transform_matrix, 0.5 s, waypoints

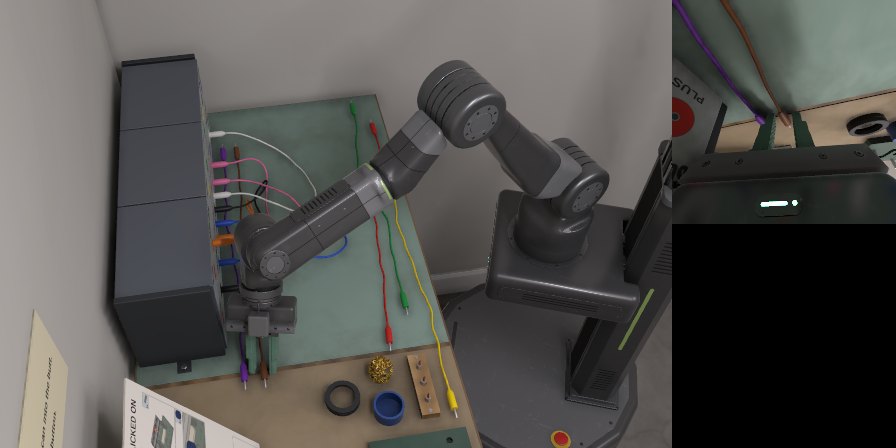R 532 488 16, -9 49 -87, -99 -17 0, 24. Base. Camera 263 1071 1130, 15 -63 -77, -97 -22 -1
matrix: 0.144 -0.986 -0.087 0.532 -0.855 -0.168 0.491 0.488 -0.498 0.004 -0.867 0.016; gripper: 0.024
base: 0.000 0.000 0.000

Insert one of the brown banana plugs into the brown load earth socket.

matrix: 0.144 -0.986 -0.087 0.532 -0.855 -0.168 0.490 0.489 -0.498 0.004 -0.867 0.016; gripper: 0.000
base: 0.000 0.000 0.001
